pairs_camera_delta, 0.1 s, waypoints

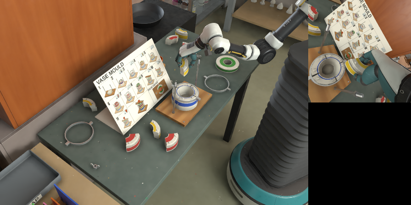R 157 -183 1485, 1 62 79, -100 -6 6, 25, tips 15 27 124, 23 67 125, 7 66 125, -10 43 56, -22 42 51. Base. Camera 1148, 0 -69 -72

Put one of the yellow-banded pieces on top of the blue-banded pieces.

position x=+14 y=+22 z=-8 rotation rx=-1.7 ry=-4.5 rz=-4.9 grip=-14 thumb thumb_x=+1 thumb_y=+17 thumb_z=-5 index index_x=-1 index_y=-9 index_z=-3 middle middle_x=+0 middle_y=-9 middle_z=-3 ring ring_x=+0 ring_y=+0 ring_z=+0 little little_x=+1 little_y=+0 little_z=+0 | base forward=+0 left=+0 turn_left=+0.0
